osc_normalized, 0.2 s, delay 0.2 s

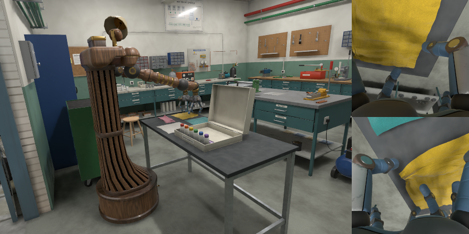R 824 -40 55, 0 0 -100, -42 91 0, 72, tips 0 -46 179, 143 0 160, 0 46 179, -144 0 160. L 811 134 44, 1 0 -100, -84 55 -1, 73, tips 0 46 179, 146 0 157, 0 -46 179, -146 0 158. Base. Camera -444 -1877 590, 47 85 -26, 87 -49 -5

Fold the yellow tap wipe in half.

[-0.056, -0.024, 0.010, 0.004, 0.010, 0.165, 0.26, 0.000, 0.000, 0.000, 0.000, 0.000, 0.000, 0.000, 0.000, 0.000, 0.000, 0.000, 0.000, -0.052, 0.009, 0.018, -0.001, -0.001, 0.066, 0.26, 0.000, 0.000, 0.000, 0.000, 0.000, 0.000, 0.000, 0.000, 0.000, 0.000, 0.000, 0.000, 0.000, 0.000, 0.000]
